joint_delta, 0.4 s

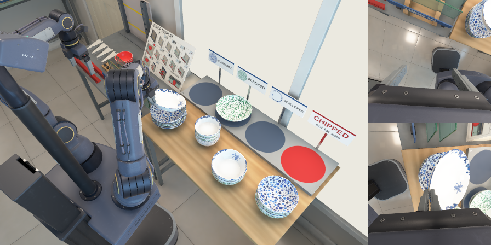R joints -53 40 -19 95 -17 53 -28, 444 30 210, 20 -6 -98, 94 -25 21, 4. L joints -5 -7 -3 96 -20 92 2, 329 309 383, 0 0 -100, 0 -100 0, 110. Torso joints 532. Base. Camera -150 -604 1084, 50 38 -78, 56 -83 -5

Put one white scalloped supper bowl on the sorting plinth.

R498491498502496500501497 L500500500501500500500500 B500500500
